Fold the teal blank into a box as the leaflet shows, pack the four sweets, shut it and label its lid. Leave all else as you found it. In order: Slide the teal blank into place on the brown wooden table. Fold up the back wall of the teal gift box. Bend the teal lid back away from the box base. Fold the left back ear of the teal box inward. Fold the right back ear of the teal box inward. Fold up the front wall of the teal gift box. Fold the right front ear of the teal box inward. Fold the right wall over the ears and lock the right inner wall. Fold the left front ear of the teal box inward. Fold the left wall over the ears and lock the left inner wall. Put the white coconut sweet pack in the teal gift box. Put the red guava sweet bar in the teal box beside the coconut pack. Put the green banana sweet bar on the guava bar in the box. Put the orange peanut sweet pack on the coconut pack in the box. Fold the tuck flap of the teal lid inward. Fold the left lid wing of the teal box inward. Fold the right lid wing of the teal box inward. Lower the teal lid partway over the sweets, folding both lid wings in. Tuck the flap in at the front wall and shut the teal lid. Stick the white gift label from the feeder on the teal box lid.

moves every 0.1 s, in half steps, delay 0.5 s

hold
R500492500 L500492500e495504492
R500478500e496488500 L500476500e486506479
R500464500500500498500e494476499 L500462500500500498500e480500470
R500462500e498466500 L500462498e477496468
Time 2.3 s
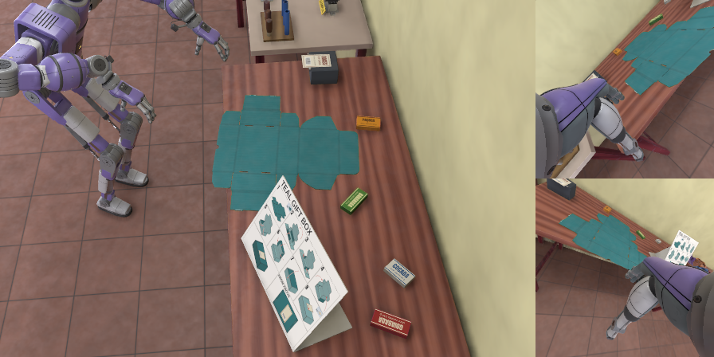C552 R377856610500600500595500470096t515488623i521606624m504606625r487607622e295784575 L435866696500600500405500530096t515512623i521394624m504394625r488393622e390851768

R500476500500500500500e502468502 L500478500500500500500e476502470
R500494500500500502500e504486500 L500498502e482514476
R500502500 L500506502502500502500e491514485
hold
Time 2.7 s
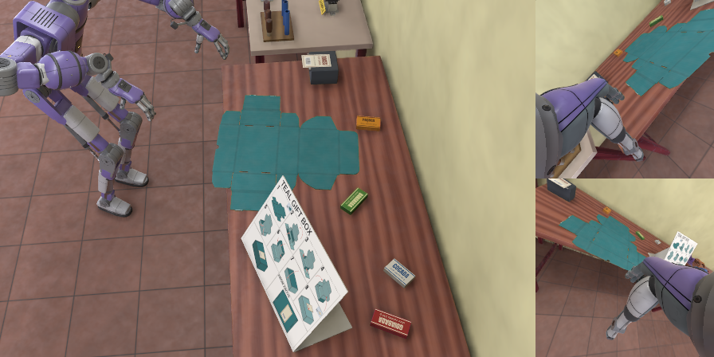C552 R377852610500600500595500470096t515488623i521606624m504606625r487607622e294781575 L436861696501600500405501530096t515512623i521394624m504394625r488393622e388851764

hold
R500500500
hold
R501498494
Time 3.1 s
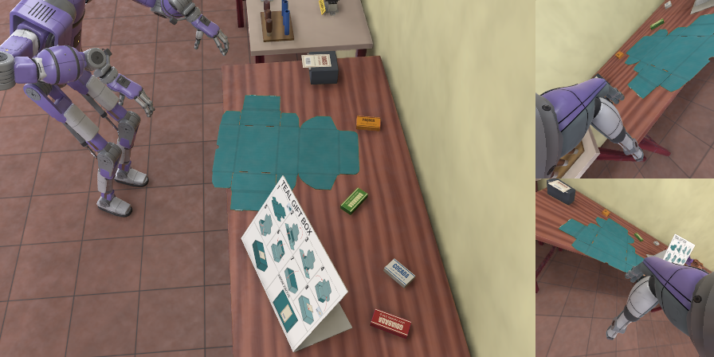C552 R377849610500600500595500470096t515488623i521606624m504606625r487607622e294777576 L435859696500600500405500530096t515512623i521394624m504394625r488393622e384853759

R503494484498504498500
R505492470499506494500
R506490458499510492500
R506488450499512492500
R509488445497512492500
R511492445499512490500
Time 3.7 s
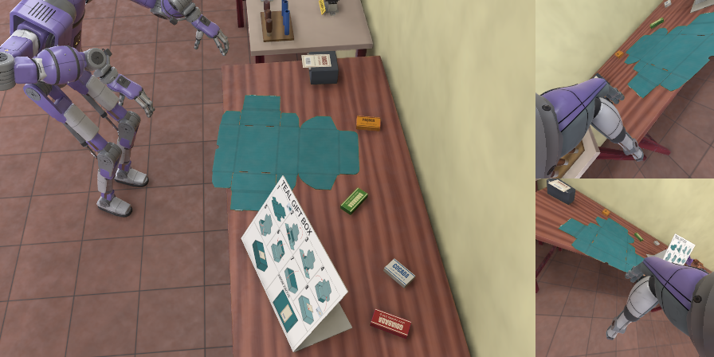C552 R377849609500600500595500469096t515488623i521606624m504606625r487607622e293778575 L435859696500600500405500530096t515512623i521394624m504394625r488393622e385853759

R513498447501510490500
R518504457501508492500e488582499
R527508470503504492500e504582500
R537512485504498494500e526596504 L500500500
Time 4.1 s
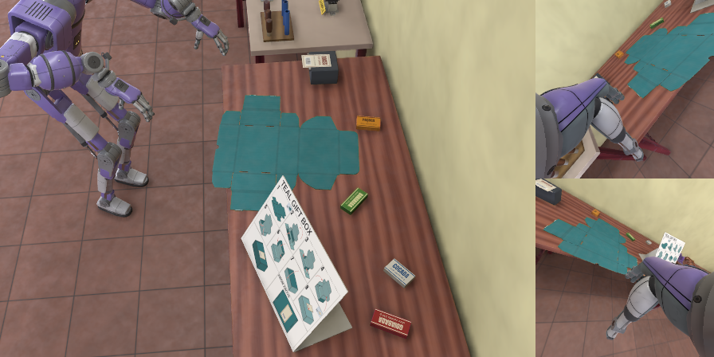C552 R378847601505600499593495463096t515488623i521606624m504606625r487607622e288784574 L435859696500600500405500530096t515512623i521394624m504394625r488393622e385853759

R548514500504492494500e544598508
R559510519502488496500e561588509
R565504534500484498500e573574512
R572496548498480498500e585562515
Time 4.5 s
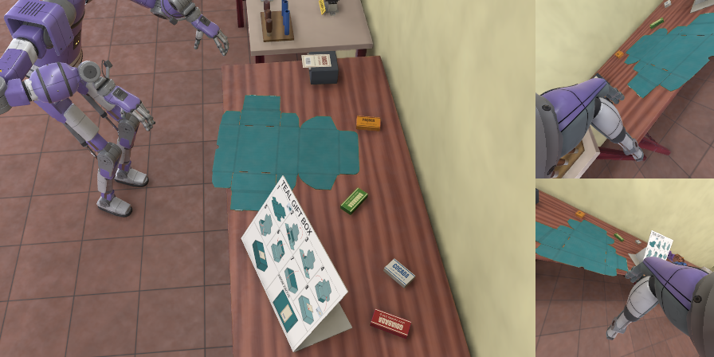C552 R382846590512599499589489456096t515488623i521606624m504606625r487607622e284805574 L435859696500600500405500530096t515512623i521394624m504394625r488393622e385853759

R571490556496476498500e587546517
R567486560494474497500e587532519
R561480559492476497500e581520521
R551478557492480497500e571510520
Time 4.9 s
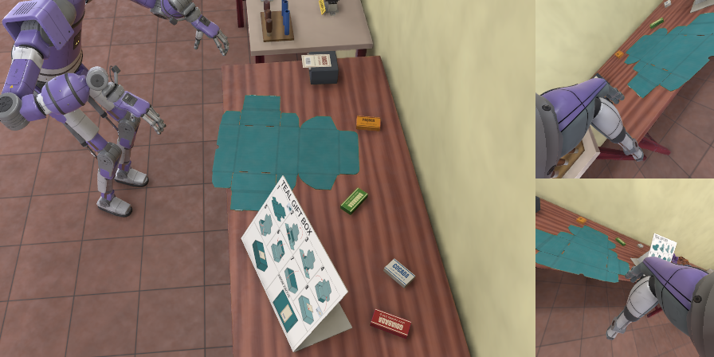C552 R393849592515599503592487462096t515488623i521606624m504606625r487607622e296824576 L435859696500600500405500530096t515512623i521394624m504394625r488393622e385853759

R542480548492482497500e559504517
R531482537492486497500e543500512
R518488524496490498500
R509492511
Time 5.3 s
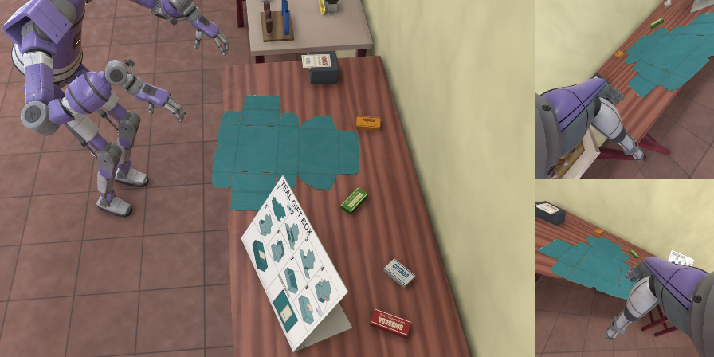C552 R406847602516599503596486477096t515488623i521606624m504606625r487607622e310831579 L435859696500600500405500530096t515512623i521394624m504394625r488393622e385853759

R502500504
R500500500
hold
hold
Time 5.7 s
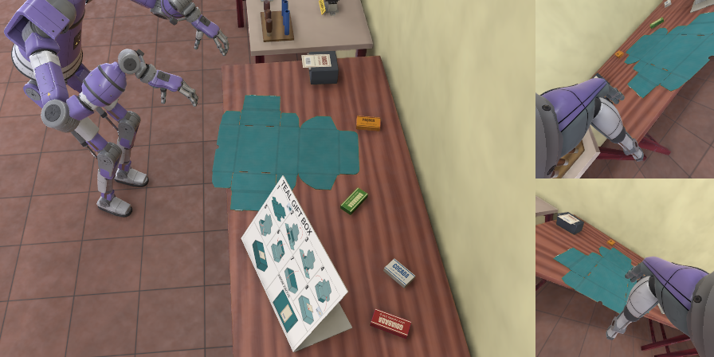C552 R416843612517599499598483491096t515488623i521606624m504606625r487607622e323832582 L435859696500600500405500530096t515512623i521394624m504394625r488393622e385853759

B500499500
B502497502
B504494504
B506490506
B508487507
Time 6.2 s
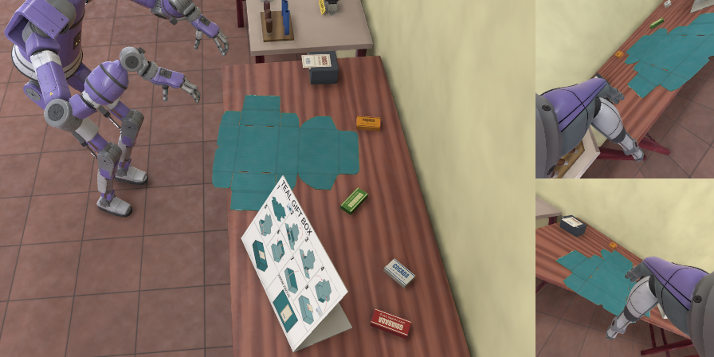C552 R417842613518598499598482493096t515488623i521606624m504606625r487607622e325832583 L435859696500600500405500530096t515512623i521394624m504394625r488393622e385853759

B511483509
B513480510
B514477512
B516475514
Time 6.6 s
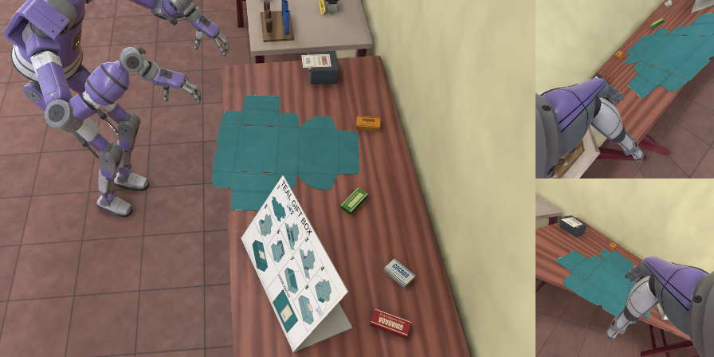C552 R418842612518598499598482494096t515488623i521606624m504606625r487607622e327832580 L436859695500600500404500529096t515512623i521394624m504394625r488393622e385853757

R500500500498500500500 B518472516
B519470517
B520468518
B522467519
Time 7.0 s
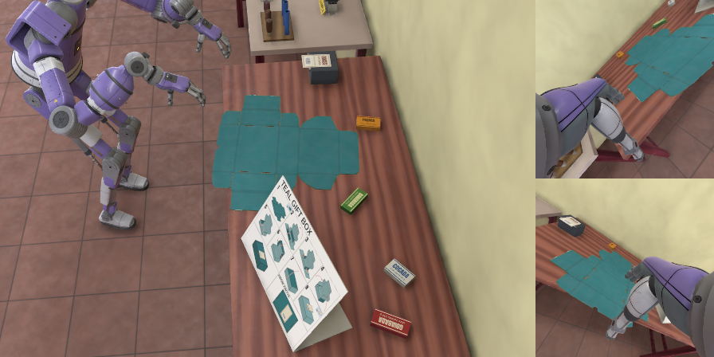C552 R423842607518598500598482496096t515488623i521606624m504606625r487607622e331832575 L438859690500600500404500527096t515512623i521394624m504394625r488393622e385853753

B523465520
B524463520
B524462521
B525461522
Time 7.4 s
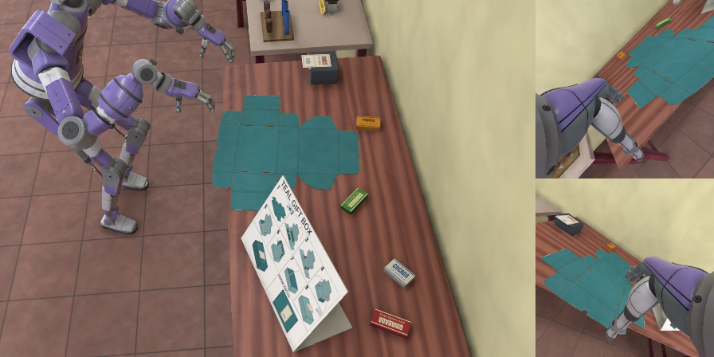C552 R432842598518598500598482502096t515488623i521606624m504606625r487607622e343832560 L443859682500600500402500522096t515512623i521394624m504394625r488393622e387853740

B525461522
R500500500 B525461522
B525461522
B525461521
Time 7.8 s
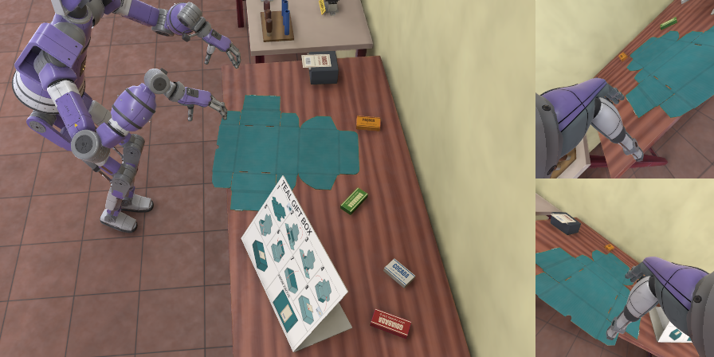C552 R443842588518598501598482508096t515488623i521606624m504606625r487607622e357832545 L449859673500600500401500516096t515512623i521394624m504394625r488393622e389853728

B524462521
B524462521
B523464520
B523465519
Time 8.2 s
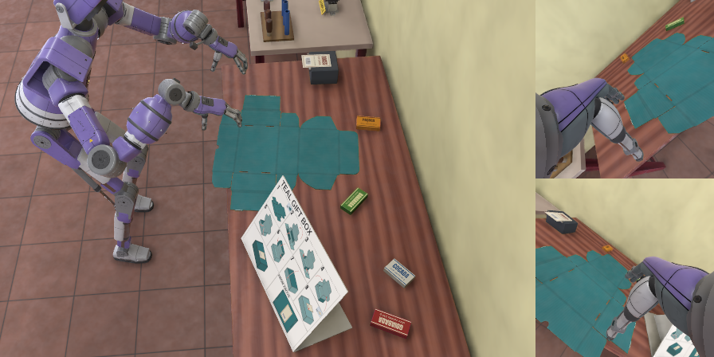C552 R454842580517598502598482513096t515488623i521606624m504606625r487607622e369832533 L455859665500600500400500510096t515512623i521394624m504394625r488393622e392853718

B522467519
B520469518
B518472516
B516474515
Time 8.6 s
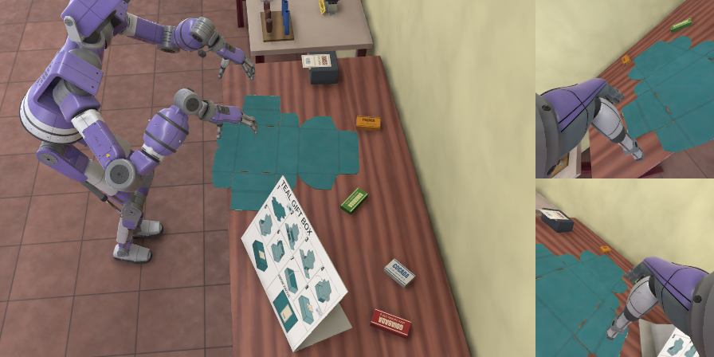C552 R466842571517598503597482519096t515488623i521606624m504606625r487607622e384832519 L462859656500600500400500504096t515512623i521394624m504394625r488393622e396853705

B515476513
B513479511
B511482509
B509486508
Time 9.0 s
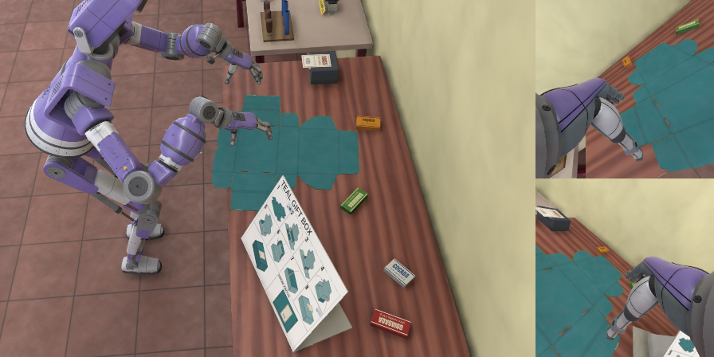C552 R479842564517598504595482525096t515488623i521606624m504606625r487607622e402832506 L470859649500600500400500498096t515512623i521394624m504394625r488393622e401853692

B507489507
B505492505
B503495503
hold
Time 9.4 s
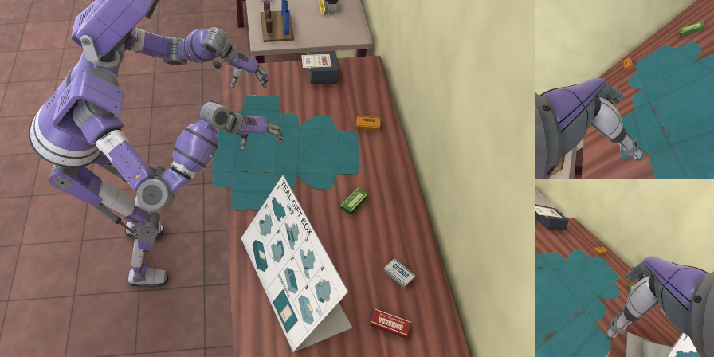C552 R486842560517598505594482528096t515488623i521606624m504606625r487607622e411832499 L474859644500600500400500494096t515512623i521394624m504394625r488393622e404853685

hold
R509538507497512508500t500501501i500499501m500498500r500498500 L532522501502504502500t500499500i500501500m500502500r500502500
R523578512495524516500t500507501i500493501m500493500r500493500 L566546500503510506500t500493501i500507501m500507500r500507500
R531596515494528520500t500511501i500488501m500488500r500488500 L582558499503512508500t500489501i500512501m500512500r500512500
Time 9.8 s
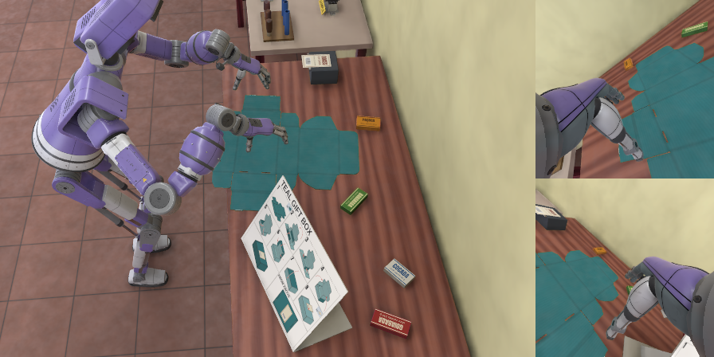C552 R489842559517598505594482530096t515488623i521606624m504606625r487607622e415832497 L476859643500600500400500493096t515512623i521394624m504394625r488393622e405853683

R529594515494528520500t500514501i500486501m500488500r500488500 L582556501503512506500t500485501i500514501m500512500r500512500
R529596515494528520500t500513500i500488500m500488500r500488500 L580558499503512506500t500487500i500512500m500512500r500512500
R531594513494526520500t500502500i500501500m500499500r500494500 L578558499503512506500t500498500i500501500m500501500r500506500
R533596511495524516500t500511500i500495500m500496500r500493500 L574562498504510504500t500490500i500505500m500504500r500507500
